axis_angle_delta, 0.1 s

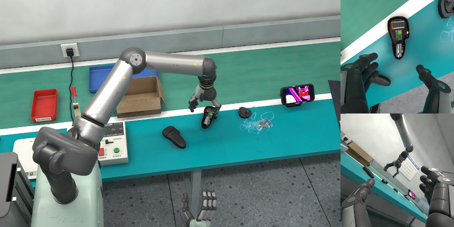R 466 114 87, 11 89 44, 60 -41 68, 104, tips 0 -62 145, 23 60 147, 0 60 147, -23 60 147. L 581 521 109, 2 -1 -100, 81 -59 2, 87, tips 0 53 145, 23 -51 147, 0 -51 147, -23 -51 147. Camera 272 -582 1329, 9 67 -74, 99 -14 -1

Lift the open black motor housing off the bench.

right position: -1.1 0.4 -1.8; rotation: 0.93 0.27 -0.24 14.8; gripper: 10.4; thumb: 0.0 0.0 0.0; index: 0.0 0.0 0.0; middle: 0.0 0.0 0.0; ring: 0.0 0.0 0.0
left position: 1.4 0.1 -1.7; rotation: -0.04 -0.11 0.99 5.5; gripper: 8.8; thumb: 0.0 0.0 0.0; index: 0.0 0.0 0.0; middle: 0.0 0.0 0.0; ring: 0.0 0.0 0.0
